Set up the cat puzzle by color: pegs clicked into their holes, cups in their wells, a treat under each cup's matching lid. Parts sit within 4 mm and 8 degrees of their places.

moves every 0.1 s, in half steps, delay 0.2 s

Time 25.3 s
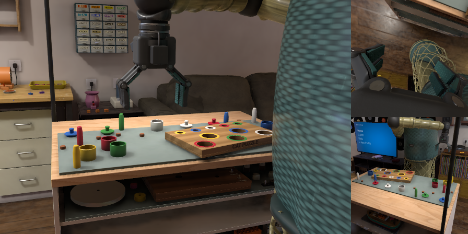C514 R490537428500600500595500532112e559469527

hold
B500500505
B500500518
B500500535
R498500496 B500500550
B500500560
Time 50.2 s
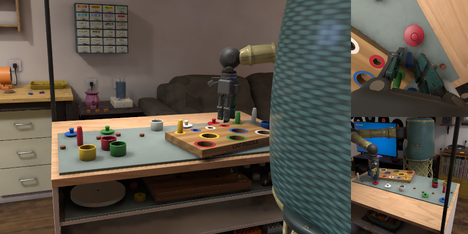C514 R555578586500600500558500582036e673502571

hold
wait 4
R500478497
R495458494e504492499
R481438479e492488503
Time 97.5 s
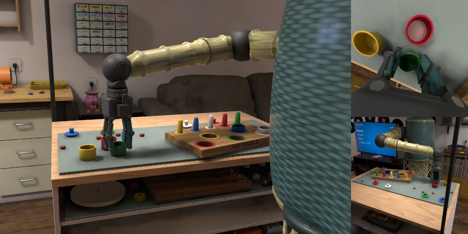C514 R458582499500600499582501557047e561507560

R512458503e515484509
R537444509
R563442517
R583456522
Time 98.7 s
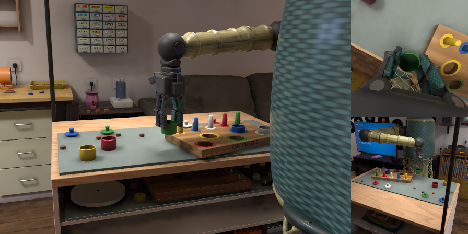C514 R501567510499600499582501557047e599498575

R598500526e606502510
R596500527e610506506
R598500528e607502498
R599500527e614502493
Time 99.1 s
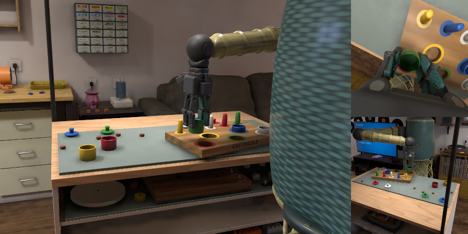C514 R522567516499600499582501557047e622498579

R597504524
R592508525
R581510523
R559514515
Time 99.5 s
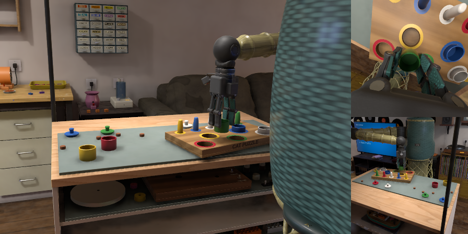C514 R544567522499600499582501557047e648499577

R535514509502500499500
R515508503
R504502502
hold
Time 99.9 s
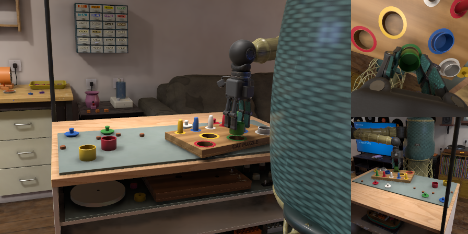C514 R555570525500600499582501557047e665499574

hold
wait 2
R498500497
R496498498
hold
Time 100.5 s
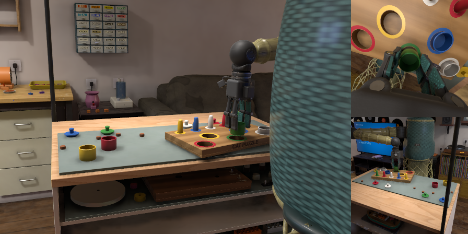C514 R556570526500600500582500557047e665499574

hold
hold
R500510500e503514500
R500520500
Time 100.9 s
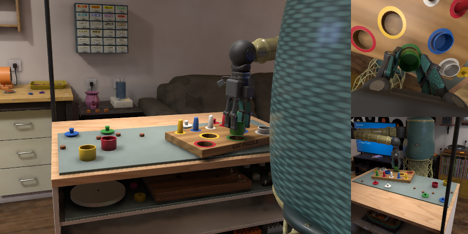C514 R555570525500600500582500557047e665499574

R500522500
R499520498
R499520498
R500520500
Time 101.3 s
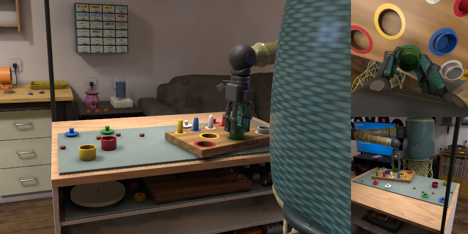C514 R555574526500600499582500557047e665502574

R500518500
R500514500
R499508498
hold
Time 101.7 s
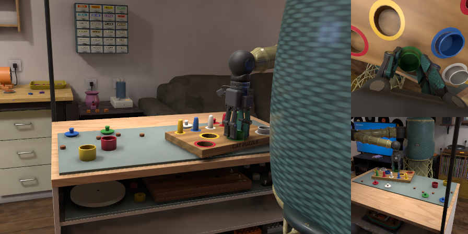C514 R555578526500600500582501557047e664503574

hold
R500502500500500500519
hold
hold
hold
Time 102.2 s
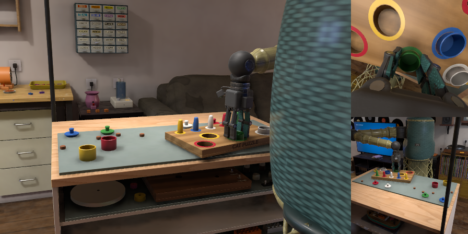C514 R555579526500600499582501557052e664504574

R500496497
R500476497
R493454498
R464452495e463480511
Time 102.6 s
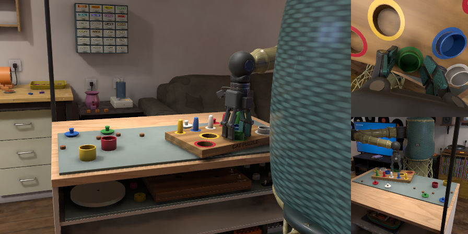C514 R555579526500600499582501557066e664504574

R428462492
R405480487
R395492488e382496517
R391498486e381502513
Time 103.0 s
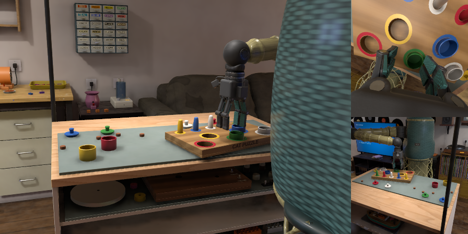C514 R547570525500600499582501557066e656499576

R391500486e384506506
R391500486e390500501
R392502485e390504494
R391498486e390500489
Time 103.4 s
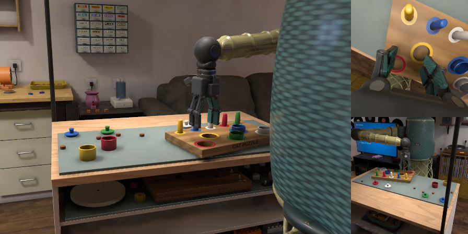C514 R524569522500600499582500557066e629499579

R392500484e398504485
R392498487e400502481
R392500487e405504478
R392498487e402498472
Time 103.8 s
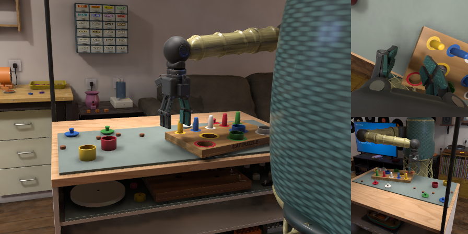C514 R500569518501600499582500557066e604499576

R393504486
R392498487
R395502488e410512461
R397506488
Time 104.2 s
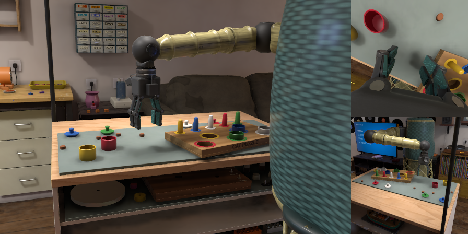C514 R476569516501600499582500557066e582499570

R407512491
R435520492
R465522497
R486516501
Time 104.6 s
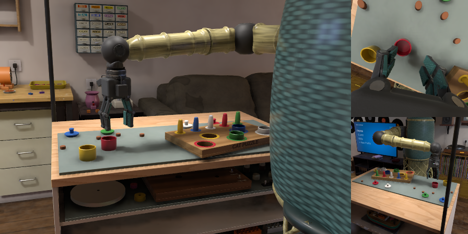C514 R453570513501600499582500557066e563501561

hold
hold
hold
hold
